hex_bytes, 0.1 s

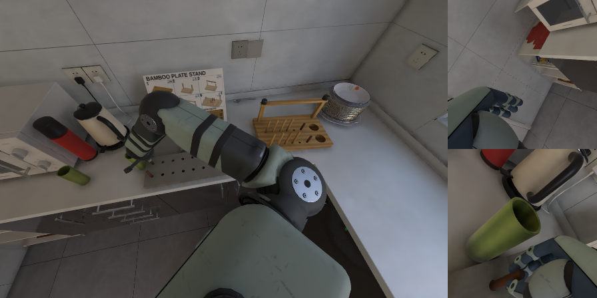R -360 630 359, 0 100 0, -63 0 78, 4, tips 12 32 104, 20 49 105, 5 47 104, -8 34 54. L -569 347 -171, 0 100 0, 99 0 -12, 81, tips 13 10 103, 18 -89 104, 3 -89 105, -11 -90 102. Base. Head -48 56. Camera 1501, 0 83 55, 100 0 0

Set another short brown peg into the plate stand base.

8008027C0800800800FFF8008008008007F17FE800800800800800800800800800800800800000800800800800800800800800800800800800800800800800800
